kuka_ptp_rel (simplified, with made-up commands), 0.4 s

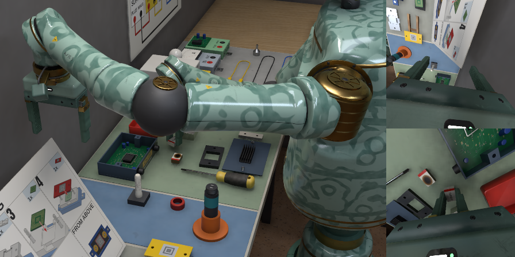R joints 33 3 -22 90 131 152 71, 478 -142 36, 0 0 -100, 94 -35 0, 22. L joints 106 37 -90 68 137 -122 162, 579 283 297, 0 0 -100, 100 -2 0, 97. Torso joints 359. Base. Camera 61 1142 900, 23 -82 -52, -96 -28 1

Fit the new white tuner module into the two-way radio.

R: PTP_REL {A1 1.38, A2 1.62, A3 -1.86, A4 1.43, A5 -0.43, A6 3.87, A7 -0.91}
R: GRIP(0.0)
